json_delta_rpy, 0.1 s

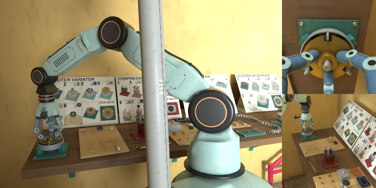R 422 426 69, -1 0 -100, 63 78 -1, 33, tips 0 -26 146, 20 12 146, -22 12 146. Base. Camera -444 421 411, 88 -42 -20, -43 -90 1

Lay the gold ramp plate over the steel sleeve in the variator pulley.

{"arm": {"position": {"x": -0.1, "y": 0.0, "z": 6.6}, "grip": 0.25}}
